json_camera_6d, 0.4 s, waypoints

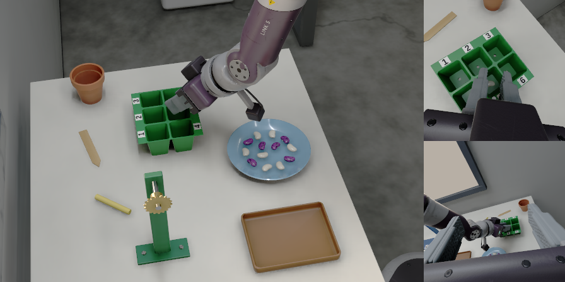R 175 -377 1057, -91 40 5, -22 -59 78, 94. L -59 -73 1240, -54 24 80, 56 -60 56, 21. Camera 926, -2 -69 -73
{"right": {"position": [0.175, -0.377, 1.057], "rotation": [-0.340, -0.704, -0.623, -0.217, -0.586, 0.781], "gripper": 0.094}, "left": {"position": [-0.059, -0.073, 1.240], "rotation": [-0.621, -0.760, -0.192, 0.565, -0.604, 0.563], "gripper": 0.021}}

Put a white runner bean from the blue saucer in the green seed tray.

{"right": {"position": [0.175, -0.377, 1.057], "rotation": [-0.339, -0.704, -0.624, -0.217, -0.587, 0.780], "gripper": 0.094}, "left": {"position": [-0.043, -0.088, 1.207], "rotation": [-0.621, -0.760, -0.192, 0.565, -0.604, 0.563], "gripper": 0.074}}
